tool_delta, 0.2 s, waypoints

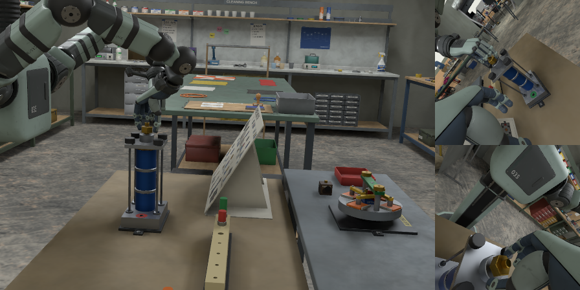R -171 244 1320, 1 100 0, -85 0 53, 25, tips 13 14 104, 13 65 105, 5 37 62, -8 34 55. L -181 251 1540, 0 100 0, -21 0 98, 52, tips 12 -7 105, 20 -71 105, 5 -71 105, -9 -34 55. Base. Camera 502, 1 21 98, 100 -4 0

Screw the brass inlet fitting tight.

R500501499500501450501t500499500i500500500m500500500r500500499 L500500500500500500501t500500500i500499500m500499500r500500500 B500500500
